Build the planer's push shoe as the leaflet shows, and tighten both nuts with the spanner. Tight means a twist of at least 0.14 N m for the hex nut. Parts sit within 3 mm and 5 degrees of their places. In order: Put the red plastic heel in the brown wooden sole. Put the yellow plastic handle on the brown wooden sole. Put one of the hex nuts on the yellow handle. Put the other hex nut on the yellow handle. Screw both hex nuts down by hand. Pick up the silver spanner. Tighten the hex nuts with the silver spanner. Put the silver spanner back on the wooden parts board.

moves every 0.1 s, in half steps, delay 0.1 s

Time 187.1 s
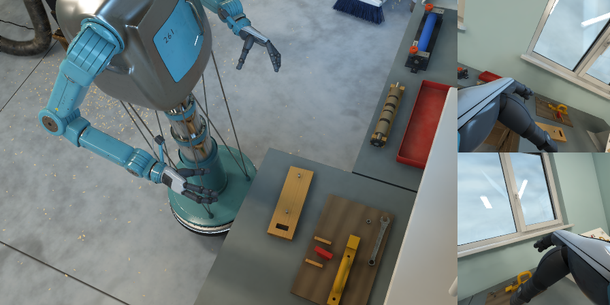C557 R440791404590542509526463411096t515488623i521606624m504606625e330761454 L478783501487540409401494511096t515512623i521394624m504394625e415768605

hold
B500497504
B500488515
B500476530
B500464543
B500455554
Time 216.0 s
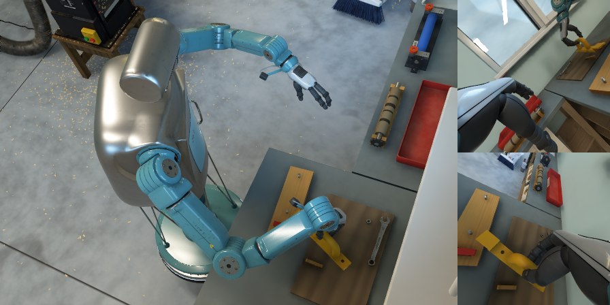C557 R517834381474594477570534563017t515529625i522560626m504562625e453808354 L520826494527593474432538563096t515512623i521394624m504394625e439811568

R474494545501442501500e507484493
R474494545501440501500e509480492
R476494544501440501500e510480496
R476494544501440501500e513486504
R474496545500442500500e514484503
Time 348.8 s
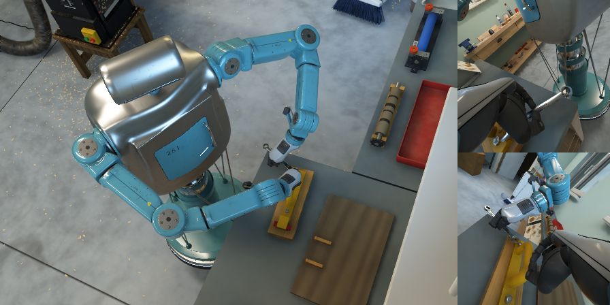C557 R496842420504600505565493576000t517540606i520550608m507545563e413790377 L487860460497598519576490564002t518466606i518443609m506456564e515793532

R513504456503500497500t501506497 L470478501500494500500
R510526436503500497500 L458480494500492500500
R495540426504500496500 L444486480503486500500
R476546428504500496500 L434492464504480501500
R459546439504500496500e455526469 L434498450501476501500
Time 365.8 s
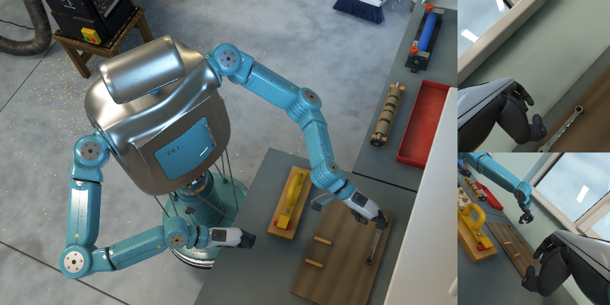C557 R459828370537593498593463494009t517530607i518564607m507544574e348797354 L554840385529593479423536553013t517473606i517433608m506457574e511812480

hold
L500498500
hold
hold
hold
hold
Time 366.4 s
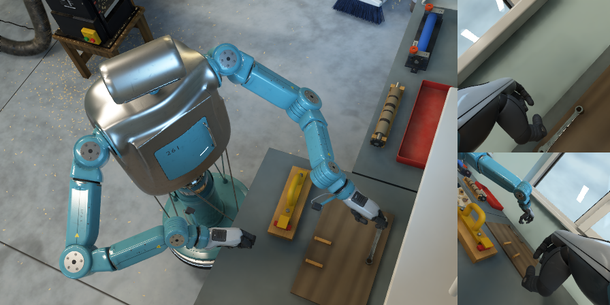C557 R459828370537593498593463494009t517530607i518564607m507544574e348797354 L554839385529593479423536553013t517473606i517433608m506457574e511812480

hold
hold
hold
hold
hold
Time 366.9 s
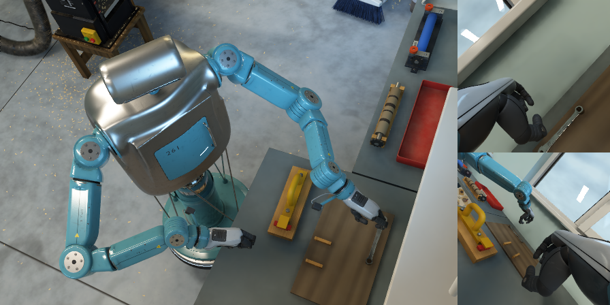C557 R459828370537593498593463494009t517530607i518564607m507544574e348797354 L554839385529593479423536553013t517473606i517433608m506457574e511812480

done
